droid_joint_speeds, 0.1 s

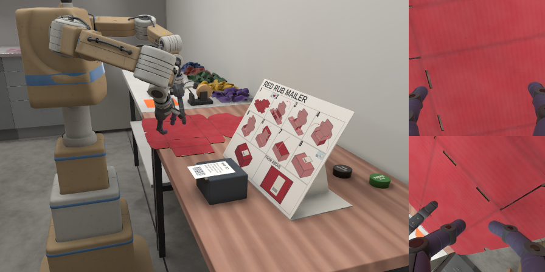R joints 77 47 -102 125 -37 -20 -67, 337 -112 60, 22 56 -80, -72 -46 -52, 29, tips 0 -23 146, 0 23 147. L joints 91 -3 -108 74 -68 -2 -112, 429 42 46, 13 -5 -99, -17 -98 3, 126, tips 0 75 146, 0 -73 147. Torso joints 547. Base. Camera 95 -1381 502, 27 90 -35, 96 -29 0

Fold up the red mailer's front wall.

[-0.43, 0.17, -0.31, 0.36, 1.00, -0.41, -0.16, 0.77, 0.000, 0.000, 0.000, 0.000, 0.000, 0.000, -0.02, -0.14, -0.02, -0.14, -0.07, -0.11, 0.26, 0.00, 0.000, 0.000, 0.000, 0.000, 0.000, 0.000, -0.004, 0.000, 0.000, 0.00]
